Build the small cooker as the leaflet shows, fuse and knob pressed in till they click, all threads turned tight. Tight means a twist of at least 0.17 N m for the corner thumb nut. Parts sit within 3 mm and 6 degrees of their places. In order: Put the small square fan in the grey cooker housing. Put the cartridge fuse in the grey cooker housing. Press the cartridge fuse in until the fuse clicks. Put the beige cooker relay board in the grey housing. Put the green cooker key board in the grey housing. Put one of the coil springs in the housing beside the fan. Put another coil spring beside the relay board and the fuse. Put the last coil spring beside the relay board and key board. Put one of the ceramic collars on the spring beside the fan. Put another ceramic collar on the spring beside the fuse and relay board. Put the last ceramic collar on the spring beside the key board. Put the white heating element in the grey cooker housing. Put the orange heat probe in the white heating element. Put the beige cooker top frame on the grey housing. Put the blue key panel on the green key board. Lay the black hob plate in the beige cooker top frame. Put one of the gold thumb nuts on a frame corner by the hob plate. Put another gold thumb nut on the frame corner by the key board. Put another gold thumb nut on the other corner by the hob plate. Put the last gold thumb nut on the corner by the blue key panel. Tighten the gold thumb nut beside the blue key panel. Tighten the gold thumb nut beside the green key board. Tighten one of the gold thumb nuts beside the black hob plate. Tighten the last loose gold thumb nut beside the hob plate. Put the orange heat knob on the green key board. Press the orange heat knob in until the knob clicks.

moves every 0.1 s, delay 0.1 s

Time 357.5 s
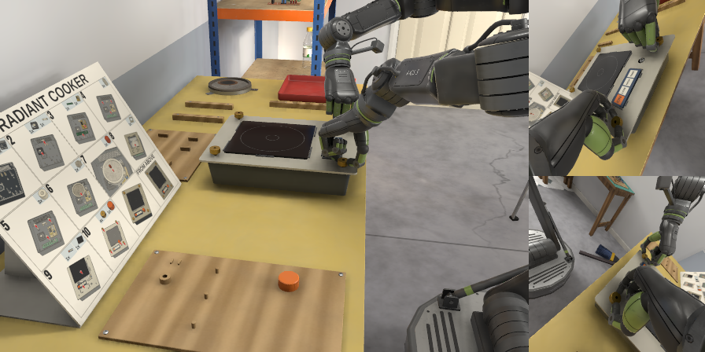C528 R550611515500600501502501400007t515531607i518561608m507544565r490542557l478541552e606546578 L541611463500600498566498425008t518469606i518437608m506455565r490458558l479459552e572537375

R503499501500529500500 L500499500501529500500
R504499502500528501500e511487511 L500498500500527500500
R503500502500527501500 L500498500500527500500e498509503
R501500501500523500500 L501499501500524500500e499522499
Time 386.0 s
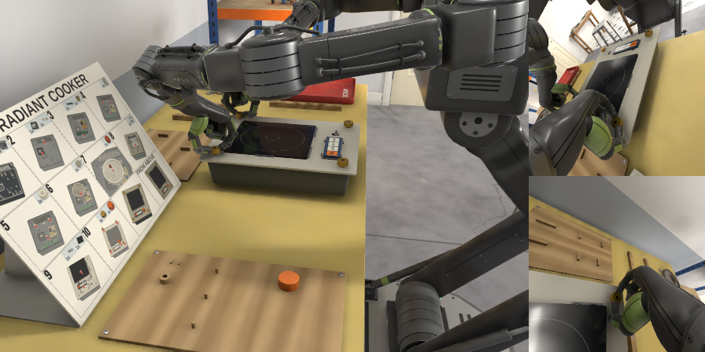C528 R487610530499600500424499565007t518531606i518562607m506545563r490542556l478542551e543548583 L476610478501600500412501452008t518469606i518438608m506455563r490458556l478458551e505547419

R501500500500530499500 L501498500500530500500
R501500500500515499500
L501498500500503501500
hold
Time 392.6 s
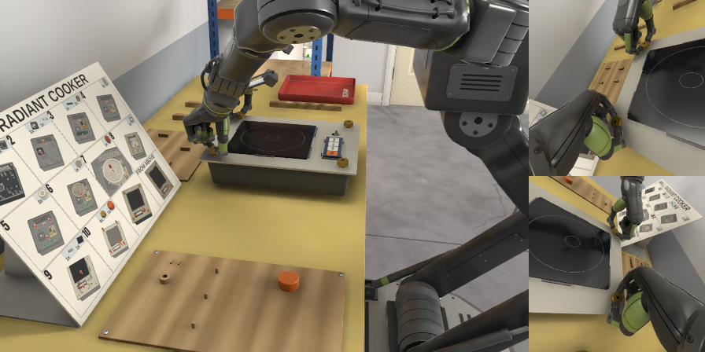C528 R486610530500600501439501421008t518531606i518563608m506545563r490543556l478542551e553537595 L475610478501600500553499415008t517469606i518437608m507455563r490457556l478458550e511521397

R501499502500520500500 L500499501500519501500
R501499501501521500500 L501499501500521500500e501537486
R502500501500524500500 L501499501500525500500e501545488
R502500501500526500500t499502499i501494497 L502499501500527500500
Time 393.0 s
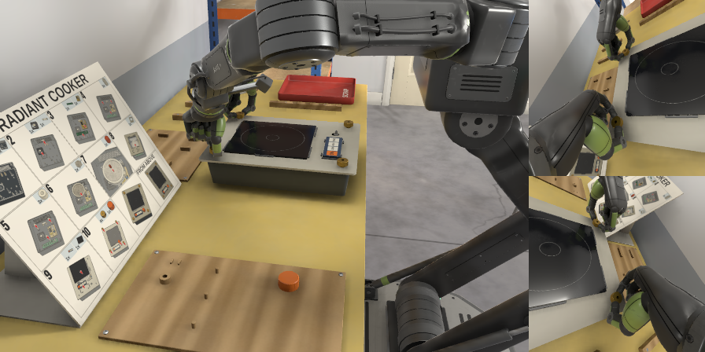C528 R486610530500600501418501443007t518531606i518562608m506545563r490543556l478542551e552529594 L475610478501600499525499403008t518469606i518437607m507455563r490457556l478458550e511529394

R502500501500530500500t499500500i501496499m500500501r500499501l501499501 L502499501500530500500
R502500502500535500500i501495498m500500502r500499502l501499502 L501499501500535500500
R502500501500538500500 L501499501500538500500
R502500501500538500500t499502499e483509485 L502499501500538500500
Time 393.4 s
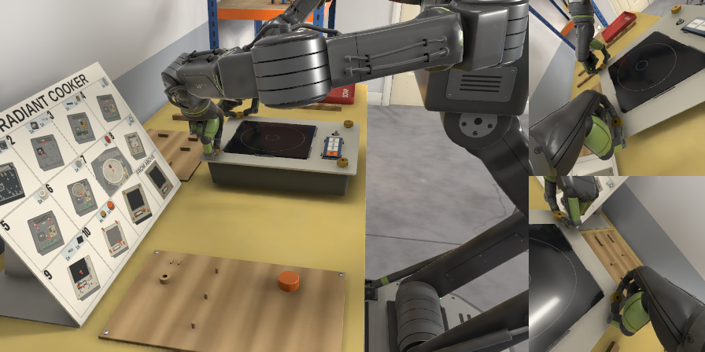C528 R486610531500600501401500487008t518530606i518562608m506545564r490542557l479541552e552534594 L475610478501600499478500402008t517469606i518437607m507455563r490457556l478458550e510542396

R502500501500538500500i501495498 L502498501500538500500
R502500501500538500500t500503498m500500499r500500499l500500499 L502498501500538501500e491503537
R502500500500538500500 L502498500500538501500
R502500500500538500500e479508472 L502498500500539500500
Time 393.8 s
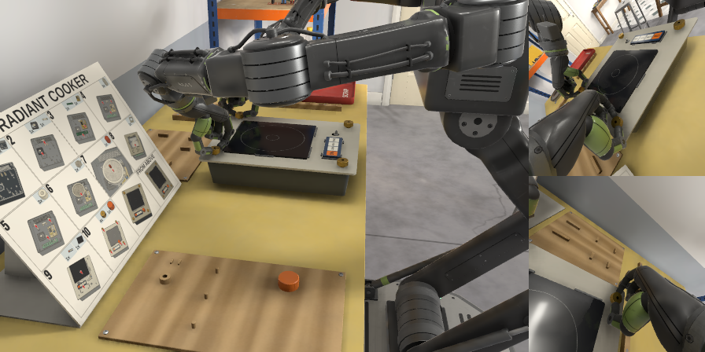C528 R486610531499600500409499541008t517530606i518562608m506545564r490542557l478541552e544538586 L475610478501600500430500429008t517469606i518437608m507455563r490457556l478458550e506546410

R502500500500538500500t500504498i501494497m500500499r500501499l500501499 L502498500499539500500
R502500500500539499500t500505498 L502498500499538501500e497495545
R501500500500530499500 L502498500499530501500
R501500500500515500500
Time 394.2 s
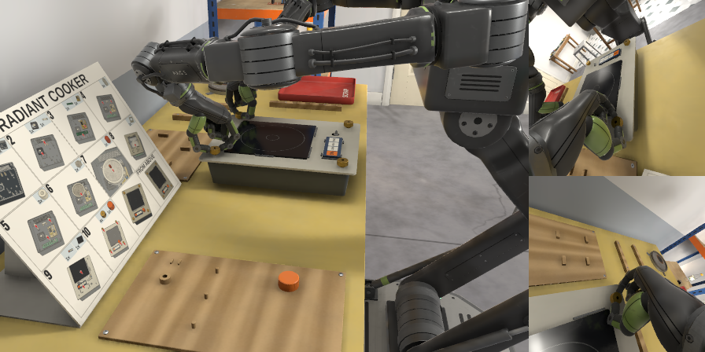C528 R487610530500600500445500583008t517531606i519562608m506545563r490543556l478542551e537542575 L476610479501600500403501477008t517469607i518437607m507455563r490457556l478458550e504546428

L501498499499503500500
hold
hold
hold
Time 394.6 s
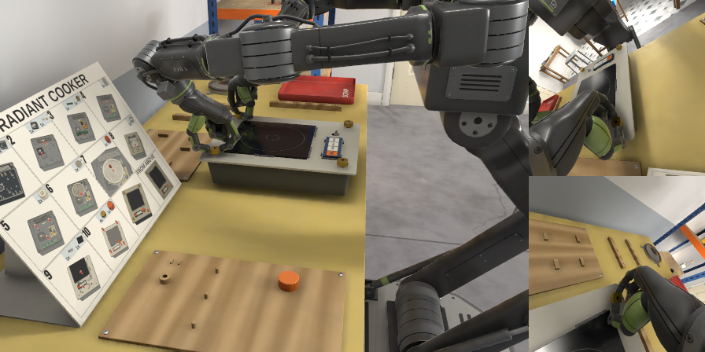C528 R487610530499600500451499587008t517531606i519562608m506545563r490543556l478542551e535543573 L476610479501600500401501484008t517469607i518437608m507455563r490457556l478458550e504545432

Rt500502499i500497499 Lt500497499i500503499
R501500501500498499500t499500500i500499500 L501498500500499501500t501500500i500501500
R501498501500491499500t500498500i500502500 L501497500500492501500t500502500i500498500
R500497501500482500500t500495501i500505500 L501495500500482500500t500505501i500496499
R500496501500467500500t499491500i499510500m500499503r500499502l500499501e513487523 L501495499500467500500t499509499i499491499m500501503r500501502l500501501e501497464
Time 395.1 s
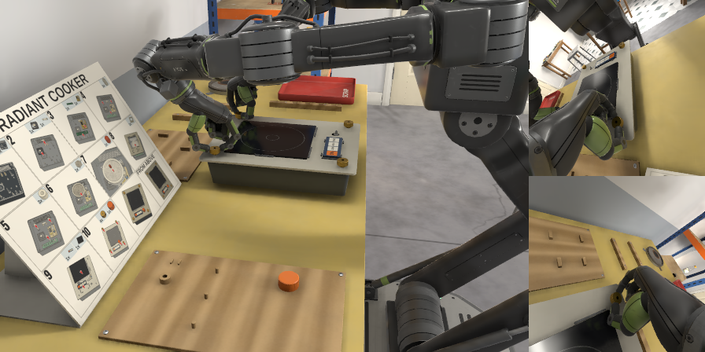C528 R487610530500600501443499582010t517529607i518563608m506545563r490543556l478542551e536542574 L476610479500600499403500475010t518471607i518436608m507455563r490457556l478458550e504545430

R500495501500453500500t500491500m500499506r500500504l501498505e521483533 L501496499501453500500t499507500m500501506r500503503l501502505e502496450
R500494500500446500500t500496499i499505500r500499504l500499503e529486537 L500495499501446500500i499495500r500502506l500501504e508495442
R500495500499445500500m500500506l501498506e531488534 L500495499501445500500i500499500m500500506r500501504l501502504e511493446
R500497500499446500500t500502500m500500505r500497504e527489529 L501498499500446500500m500500505r500500503l501501504e513489452
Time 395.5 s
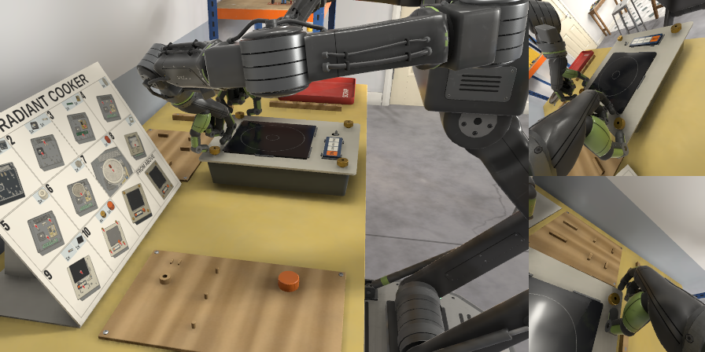C528 R486609531500600501404500528022t517521607i517572608m506544569r490542560l478540554e544537586 L475608478501600499440500420021t517478607i517428607m507456568r490460560l478460554e506543411

R499498500499448500500m500500504r500498504 L501499499500448501500t500499500m500501505r500500502l501501504
R499498500499458500500t500501500m500500503r500499504l500500502e511481509 L501499499501458501500r500500502l500500504e509480474
R499497500499469501500 L500498499502469500500r500500502l500500502
R499497499499474501500r500500502l500500501 L500499499501474500500r500500502e503476496
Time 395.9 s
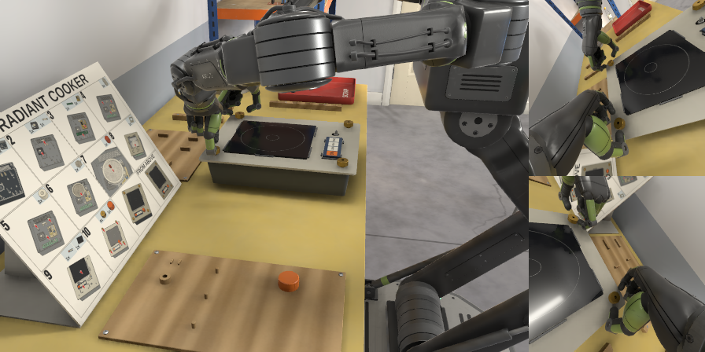C528 R486608531500600501408501461020t517522607i517572608m506544574r490540564l479539559e553531594 L475608478501600499505499400020t517478607i517428607m507457574r490460563l478461559e511536394

R500499500500475500500 L501500499500475500500r500500502
R499498500500476500500 L502498500500476500500r500500502
R499498499500477501500e500514502 L502498500500477500500e500474509
R500499498500478500500e502527505 L502499500500477500500e500487505
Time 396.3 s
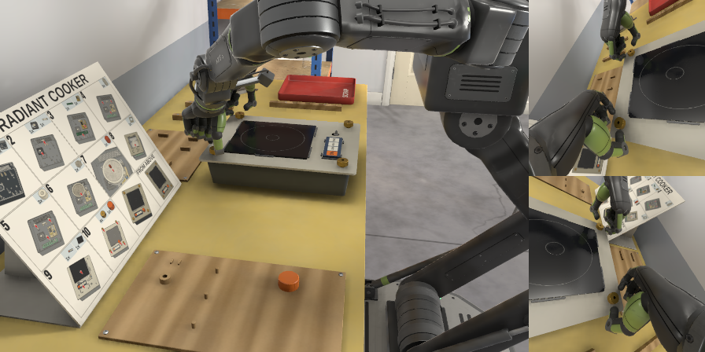C528 R485608531500600501428501431020t517522606i517572608m506544574r490540566l479539559e552526593 L475608478501600499540499408020t517477607i517428607m507457574r490460566l478461559e511525394

R502500500500478500500 L502499500500477500500
R501499499500477500500 L501499500500477500500
R501499498500471500500 L501500499500472500500
R501499498500463500500 L501500499500464500500
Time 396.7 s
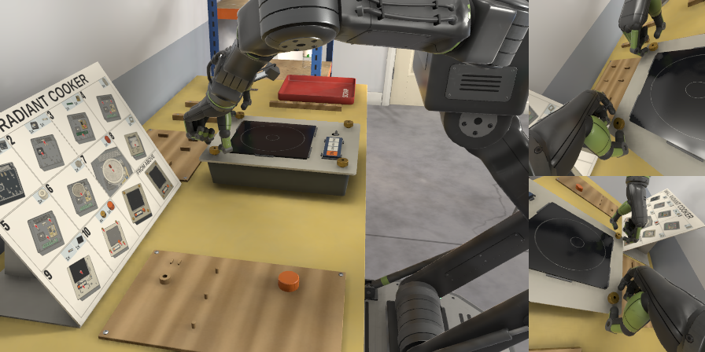C528 R485608530500600501455501411020t517522606i517572608m506544574r490540566l479539559e553536594 L476608478501600499568499427020t517477607i517428607m507457574r490460566l478461559e511523395

R501499498500457500500 L501499499500457500500e492512515
R501499498500451500500 L501499500500451500500
R501499498501447501500e467507459 L501499501499447501500e486508539
R502501498501445500500 L502502501499445501500
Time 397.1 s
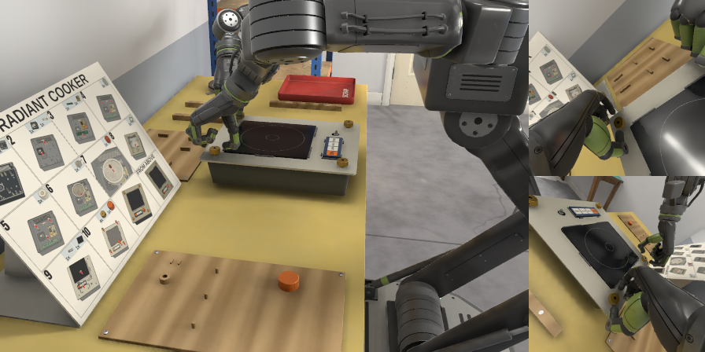C528 R485608530500600501520501402020t517522606i517572608m506544574r490540566l479539559e544544585 L476608477501600500599499485020t517477607i517428607m507457574r490460566l478461559e508529400

R502503499501444500500 L502503500499445501500e489512549
R503505499501444500500 L502505500499445500500
R503504500502450500500e480499451 L502504501499450500500
R502502500502470500500 L503502500499469500500
